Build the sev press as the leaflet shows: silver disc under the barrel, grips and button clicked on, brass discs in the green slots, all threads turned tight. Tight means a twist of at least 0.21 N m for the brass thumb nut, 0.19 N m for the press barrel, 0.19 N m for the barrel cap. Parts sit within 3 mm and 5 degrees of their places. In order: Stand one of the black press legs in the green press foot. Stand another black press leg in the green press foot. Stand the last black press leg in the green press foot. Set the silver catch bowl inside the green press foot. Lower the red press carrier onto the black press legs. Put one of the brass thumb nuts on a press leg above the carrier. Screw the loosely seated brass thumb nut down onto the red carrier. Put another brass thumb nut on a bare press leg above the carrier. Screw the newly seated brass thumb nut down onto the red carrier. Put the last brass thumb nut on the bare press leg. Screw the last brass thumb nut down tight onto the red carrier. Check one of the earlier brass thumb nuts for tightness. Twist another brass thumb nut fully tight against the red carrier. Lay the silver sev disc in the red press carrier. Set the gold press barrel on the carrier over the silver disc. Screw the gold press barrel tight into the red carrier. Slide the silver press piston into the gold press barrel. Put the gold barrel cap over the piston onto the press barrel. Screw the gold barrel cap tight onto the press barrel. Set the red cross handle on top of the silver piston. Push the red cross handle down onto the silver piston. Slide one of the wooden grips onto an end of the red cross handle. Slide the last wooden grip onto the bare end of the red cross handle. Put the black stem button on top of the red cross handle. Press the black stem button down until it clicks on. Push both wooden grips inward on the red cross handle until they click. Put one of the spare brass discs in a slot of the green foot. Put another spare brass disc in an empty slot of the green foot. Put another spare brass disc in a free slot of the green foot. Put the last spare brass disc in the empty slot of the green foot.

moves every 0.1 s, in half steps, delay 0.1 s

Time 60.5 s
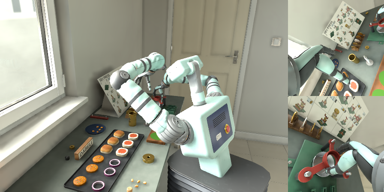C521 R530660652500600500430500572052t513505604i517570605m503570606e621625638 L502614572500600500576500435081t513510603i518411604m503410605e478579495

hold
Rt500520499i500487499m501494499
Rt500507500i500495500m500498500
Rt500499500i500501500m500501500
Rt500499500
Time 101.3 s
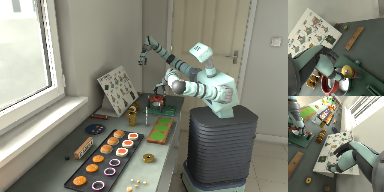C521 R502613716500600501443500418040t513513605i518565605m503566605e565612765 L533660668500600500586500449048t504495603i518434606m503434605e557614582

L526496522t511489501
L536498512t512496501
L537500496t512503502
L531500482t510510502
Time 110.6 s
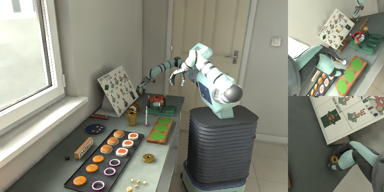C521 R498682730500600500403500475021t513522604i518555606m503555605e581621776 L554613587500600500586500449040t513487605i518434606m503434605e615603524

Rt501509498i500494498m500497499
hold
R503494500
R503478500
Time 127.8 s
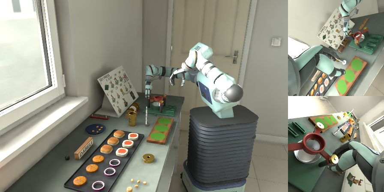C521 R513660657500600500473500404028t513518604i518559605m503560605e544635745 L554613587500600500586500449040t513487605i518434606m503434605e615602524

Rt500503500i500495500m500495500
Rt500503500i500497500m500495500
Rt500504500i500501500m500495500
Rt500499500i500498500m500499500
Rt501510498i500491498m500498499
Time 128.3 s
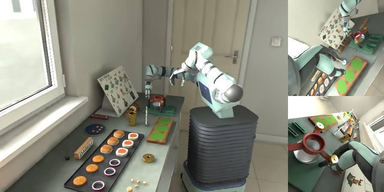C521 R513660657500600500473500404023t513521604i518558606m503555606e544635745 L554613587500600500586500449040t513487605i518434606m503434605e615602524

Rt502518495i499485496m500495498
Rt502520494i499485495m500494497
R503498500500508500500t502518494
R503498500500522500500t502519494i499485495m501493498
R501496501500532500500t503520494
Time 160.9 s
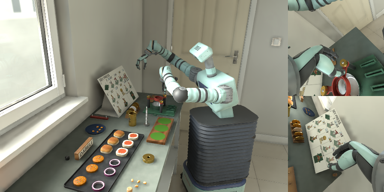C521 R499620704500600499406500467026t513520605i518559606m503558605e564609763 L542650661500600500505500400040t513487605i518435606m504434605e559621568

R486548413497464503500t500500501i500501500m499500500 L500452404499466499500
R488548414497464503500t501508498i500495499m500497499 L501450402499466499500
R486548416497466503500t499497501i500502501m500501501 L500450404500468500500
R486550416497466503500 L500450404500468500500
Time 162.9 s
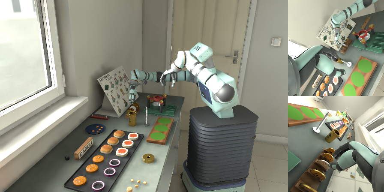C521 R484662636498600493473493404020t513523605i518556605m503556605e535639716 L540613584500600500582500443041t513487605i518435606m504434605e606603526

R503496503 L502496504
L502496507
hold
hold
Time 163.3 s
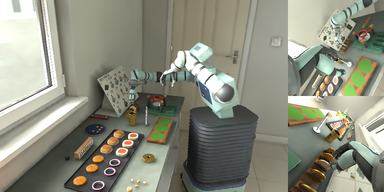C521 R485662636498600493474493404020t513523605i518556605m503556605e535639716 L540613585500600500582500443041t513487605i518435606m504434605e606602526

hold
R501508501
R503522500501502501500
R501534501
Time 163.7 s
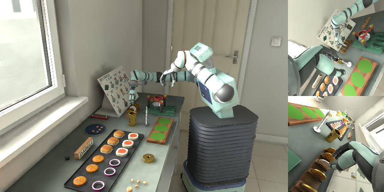C521 R484664636498600493474493404020t513523605i518556605m503556605e535639716 L540613585500600500582500443041t513487605i518435606m504434605e606602526

R503536503
R503528503
R501516501
R501506501
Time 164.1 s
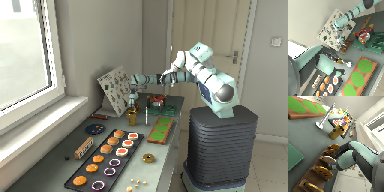C521 R484671636498600494473493404020t513523605i518556605m503556605e535644716 L540613585500600500582500443041t513487605i518435606m504434605e606602526

hold
hold
Rt500503500i500497500m500497500
Rt500505500i500495500m500495500
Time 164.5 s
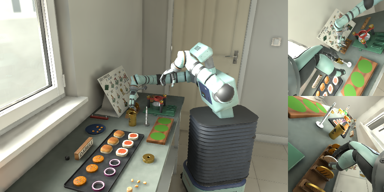C521 R484672636498600494473493404019t513523605i518555605m503555605e536644716 L540613585500600500582500443041t513487605i518435606m504434605e606602526

Rt500505500i500495500m500495500
Rt500505500i500495500m500494500
Rt500505500i500495500m500494500
Rt500505500i500494500m500494500
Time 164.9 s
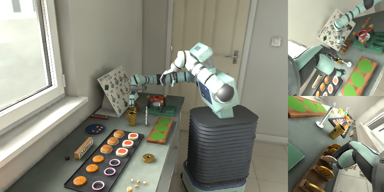C521 R484672636498600494473493404007t513529605i518549606m503548606e536644716 L540613585500600500582500443041t513487605i518435606m504434605e606602526

Rt500505500i500494500m500494500
Rt500505500i500494500m500495500
Rt500503499i500498499m500499499
Rt501508497i499495498m500498498
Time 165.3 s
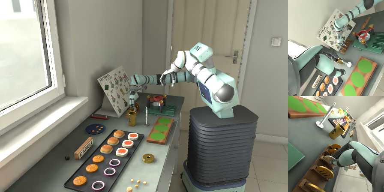C521 R484672636498600494473493404000t513532605i518544606m503544606e536644716 L540613585500600500582500443041t513487605i518435606m504434605e606602526

Rt501514494i499493496m501496497
Rt502515494i499494497
Ri500495497
Ri500495496
Ri500494497
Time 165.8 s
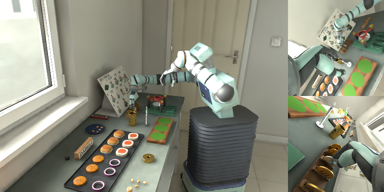C521 R484672636498600494473493404000t513532605i517542605m504544605e536644716 L540613585500600500582500443041t513487605i518435606m504434605e606602526

hold
hold
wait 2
R503496503
R503496506
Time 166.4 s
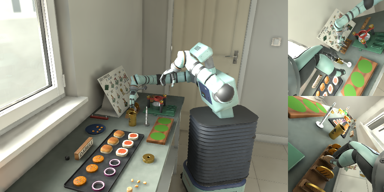C521 R484672636498600494473493404000t513533604i518544605m504544605e536644716 L540613585500600500582500443041t513487605i518435606m504434605e606602526

hold
hold
hold
R503478503
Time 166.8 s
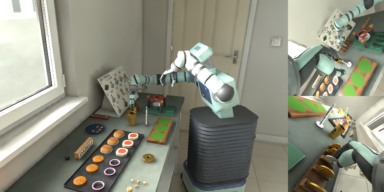C521 R484672636498600494473493404000t513533604i518544605m504544605e536644717 L540613585500600500582500443041t513487605i518435606m504434605e606602526

R503458503
R510448504504496501500
R520448505507492501500
R531458508514488502500
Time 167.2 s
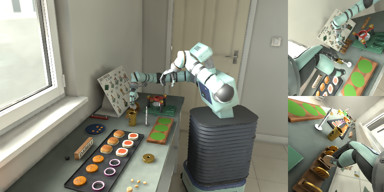C521 R485665637498600495474494404000t513533604i518544605m504544605e535640717 L540613585500600500582500443041t513487605i518435606m504434605e606602526

R543468510520482502500
R548470513523478502500
R553470514527476503500
R556470514528476502500
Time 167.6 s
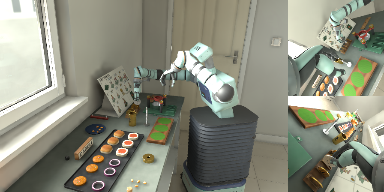C521 R495657639495599510489510401000t513533604i518544605m504544605e535631717 L540613585500600500582500443041t513487605i518435606m504434605e606602526

R557470513528478502500
R557470513527478503500
R556470514527476503500
R556472514527476501500
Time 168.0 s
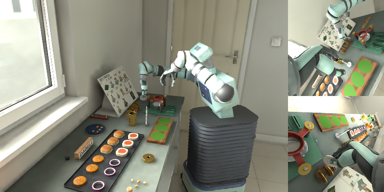C521 R506651642489595529505530405000t513533604i518544605m504544605e535622715 L540613585500600500582500443041t513487605i518435606m504434605e606602526

R556474514527476501500
R556482514527476503500
R558490514527476503500
R558496514528476502500
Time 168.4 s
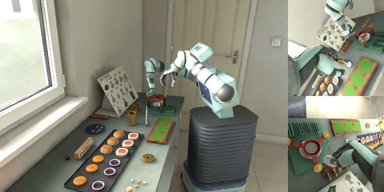C521 R516647645481588543519546413000t513533604i518544605m504544605e536616713 L540613585500600500582500443041t513487605i518435606m504434605e606602527

R556502514527478501500
R550504514524480501500
R544504514521482504500
R534502510516486501500
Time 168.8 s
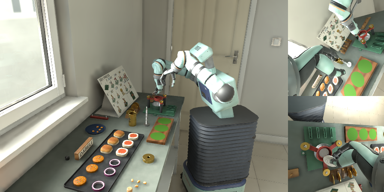C521 R529647648470577557532564430000t513533604i518544605m504544605e537608710 L540613585500600500582500443041t513487605i518435606m504434605e606602526

R521500506508492500500
R510498504
R503498503501500499500
hold
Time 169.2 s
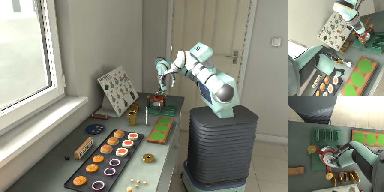C521 R532648649466573559535568436000t513533604i518544605m504544605e538607709 L540613585500600500582500443041t513487605i518435606m504434605e606602527

R501496501500500500500
R503498503
R502508504
R500516506500498500500
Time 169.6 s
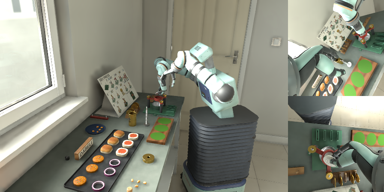C521 R532648649467573560536568436000t513533604i518544605m504544605e538607709 L540613585500600500582500443041t513487605i518435606m504434605e606602527

R500518503
R501518501
R503518503
R503516503
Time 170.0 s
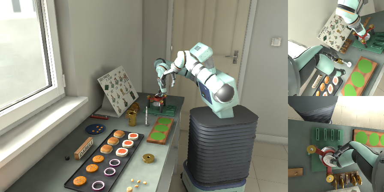C521 R532653650466573560536569437000t513533604i518544605m504544605e537611709 L540613585500600500582500443041t513487605i518435606m504434605e606602526

R501508501
hold
hold
R502498504
R500498506t502510496i499494497m500497498
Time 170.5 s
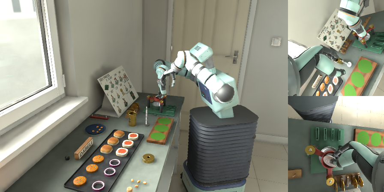C521 R532655650466573560536569437000t513533604i518544605m504544605e536612709 L540613585500600500582500443041t513487605i518435606m504434605e606602527

Rt501503499i500498499m500499499
Rt500499500i500501500m500501500
Rt500499500i500501500m500501500
Rt500498500i500502500m500502500
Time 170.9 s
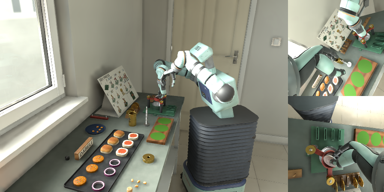C521 R532655650466573560536569437001t513532604i518545606m504545605e536612710 L540613585500600500582500443041t513487605i518435606m504434605e606602526

Rt500498500i500502500m500503500
Rt500494500i500507500m500507500
Rt500496500i500506500m500508500
Rm499508501
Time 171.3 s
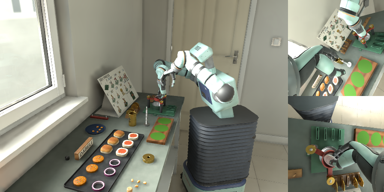C521 R532655650466573560536569437005t513529604i518548605m504547604e536612710 L540613585500600500582500443041t513487605i518435606m504434605e606602527

R501500501m499509502
R503500500m499509503
R504498498m499510503
R505498494
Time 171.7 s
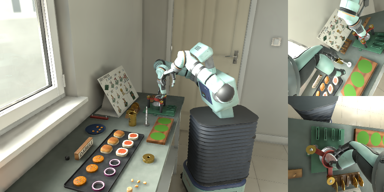C521 R532655650466573559536568437011t513527604i518553605m504549603e536612709 L540613585500600500582500443041t513487605i518435606m504434605e605602527

R507496490m499509503
R510496490m500507503
R510496490
R510492490
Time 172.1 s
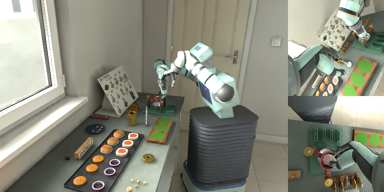C521 R533654648466573560536568437014t513527604i518553605m503554605e537611707 L540613585500600500582500443041t513487605i518435606m504434605e605602527

R511482488m500503501
R510476490m500501500
R507482496m500496499
Rm500494498
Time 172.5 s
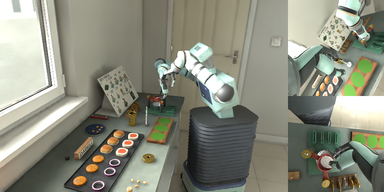C521 R535651645466573560536569437016t513527604i518553605m503558607e537608705 L540613585500600500582500443041t513487605i518435606m504434605e606602527

R501496501
hold
R501494501 L500500503t500502500i500497500m500497501
R502478504 L487508505t500508500i500491500m500492501
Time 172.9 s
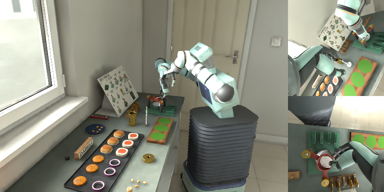C521 R535651645466573560536569437013t513527604i518553605m503553605e538608704 L540613585500600500582500443041t513487605i518435606m504434605e605603526

R499462507499502501500 L472520506500502500500t500513500i500486500m500487500
R489460517494506500500 L455534510500506500500t500512500i499488500m500488500
R480466530489512500500 L439546512500506500500
R467468546484520502500 L428554512499506501500
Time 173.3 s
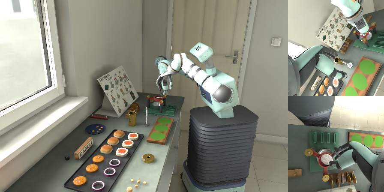C521 R533644647468575558534567434013t513527604i518553605m503553605e539604709 L532619586501600500580499440066t512500605i518421606m504421606e598606528

R459468561482526502500 L424558513499506501500
R457468566480528501500e506514575 L424558513499508501500
R455466565480528501500 L425558512500508503500
R454466566480530501500 L425558512500506503500
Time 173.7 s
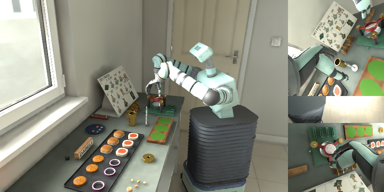C521 R524638659478582552519556420013t513527604i518553605m503553605e541605726 L515632589501600500577499436070t512502605i517419606m504419606e586613533

R454466566477530501500 L424560511500506503500
R454466566477530501500 L423558512499508501500
R454468566480528501500 L425558512499508501500
R454466566479528502500 L432554510500506503500
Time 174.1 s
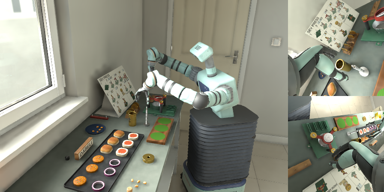C521 R514631674489590541499542409013t513527604i518553605m503553605e546606740 L498646591501600500573499432070t512502605i517419606m504419606e574621542

R454466566479530502500 L442544509500504503500
R457466566480530501500 L461530507500504503500
R457466566479530502500 L477516503
R455466565479528502500 L492504500
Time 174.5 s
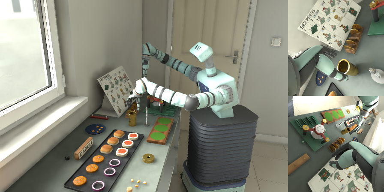C521 R505625686495595530481528406013t513527604i518553605m503553605e550607747 L487655593500600500570500429070t512502605i517419606m504419606e568626549

R455466565479528502500 L500498500
R455468565480530501500 L503498500500500500500
R457468563482530502500
R459470561482526502500
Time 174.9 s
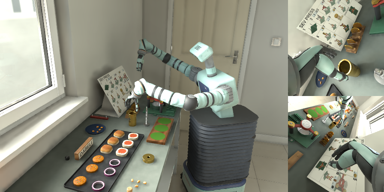C521 R495619700500599514460512409013t513527604i518553605m503553605e554608753 L485656593500600500570500429070t512502605i517419606m504419606e567627550

R466472553483522503500
R477478536487518502500
R488486522493512502500
hold
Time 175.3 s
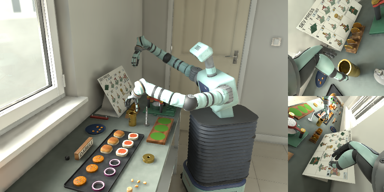C521 R487613712500600501445501417013t513527604i518553605m503553605e556608755 L485656594500600500570500429070t512502605i517419606m504419606e567627550

R501496501
hold
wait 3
R503496497 L503496497
R504496496 L503494497
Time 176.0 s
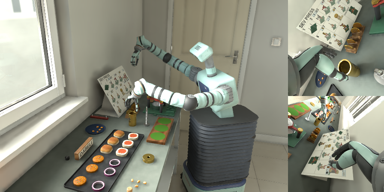C521 R486613713499600500443500418013t513527604i518553605m503553605e556608755 L485656593500600500570500429070t512502605i517419606m504419606e567627550

L503494497
hold
hold
L504510498
L506524500
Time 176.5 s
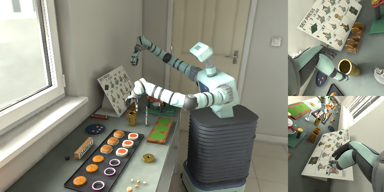C521 R486613713499600500443500418013t513527604i518553605m503553605e556608755 L485655593500600500570500429070t512502605i517419606m504419606e567626550

L504534498
L504540498
L503532500e499514499
L503518500
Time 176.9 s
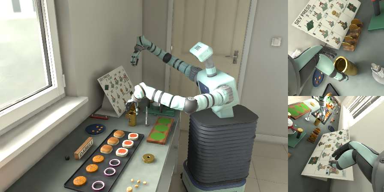C521 R486613713499600500443500418013t513527604i518553605m503553605e556608755 L486663593500600500570500429070t512502605i517419606m504419606e568630549

L503506500
hold
hold
Lt500498500m500502500
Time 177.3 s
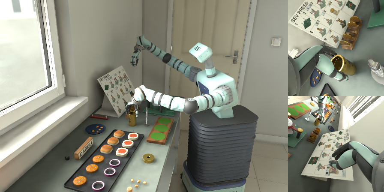C521 R486613713499600500443500418013t513527604i518553605m503553605e555608755 L485666593500600500570500429070t512502605i517419606m504419606e568631548

R501498499 Lt500496500i500503500m500504500
Lt500496500
Lt500496500m500504500
Lt500496500i500502500m500504500
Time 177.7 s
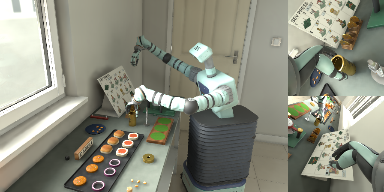C521 R486613712499600500443500418013t513527604i518553605m503553605e555608754 L485666593500600500570500429062t513498605i517422606m504423606e568631548

Lt500496500i501502500m500505500
Lt500496500m500505500
Lt500496500i500502500m500505500
Lt500496500i500502500m500505500
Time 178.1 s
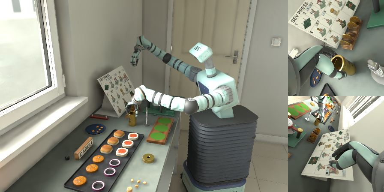C521 R486613713499600500443500418013t513527604i518553605m503553605e555608755 L486666593500600500570500429055t513494605i518424606m504428606e568631548

Lt500501500i500502500m500505500
Li500502500m500500499
Li500502500
Li500502500
Li500502500
Li500503500
hold
Li500503500
Li500503500
Li500499500
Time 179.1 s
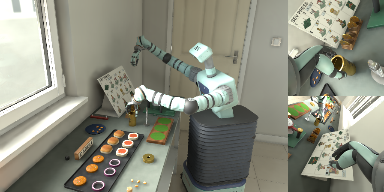C521 R486613713499600500443500418013t513527604i518553605m503553605e555608755 L486666593500600500570500429050t513493605i518431605m504430605e568631548

Lt500493500i500503499m500502500
Lt501484499i500508499m500505500
Lt501479497i499512498m500507499
hold
Lt501479496i499514498m500509498
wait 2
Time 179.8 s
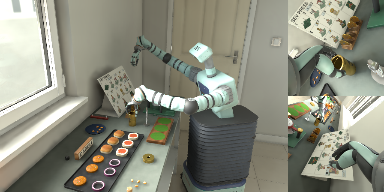C521 R486613712499600500443500418013t513527604i518553605m503553605e555608754 L486666593500600500570500429047t513491604i517431605m503431605e568631548

L504476498
L506456503
L516448518499494501500
L531450537500486500500
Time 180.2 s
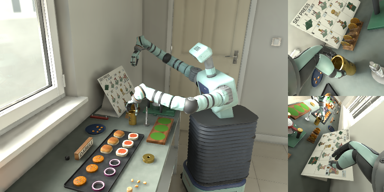C521 R486613712499600500443500418013t513527604i518553605m503553605e555608755 L486661594500600500571500429047t513491604i517432605m503431605e568627548

L545452557500478500500
L557454573500472500500
L562456580500470500500
L560456582500470500500
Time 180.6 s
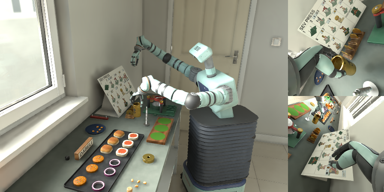C521 R486613712499600500443500418013t513527604i518553605m503553605e555608755 L496652607500600499582500443047t513491604i517432605m503431605e571618547

L560456582501470499500
L562456580503470500500
L563454582503470500500t500479497
L563454582501468499500
